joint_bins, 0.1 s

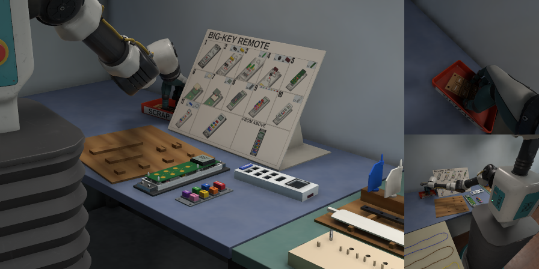R joints 30 43 48 18 -51 46, 480 -694 19, 13 6 -99, 46 -89 1, 29, tips 15 17 124, 16 77 126, 7 45 63, -10 43 56, -22 42 51. Torso joints 331. Base. Camera -1197 253 582, 80 -50 -32, -53 -85 -1

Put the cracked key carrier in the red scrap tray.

128 128 128 128 128 128 80 127 126 128 128 131 128 128 128 128 128 128 128 128 128 128 128 128 128 128
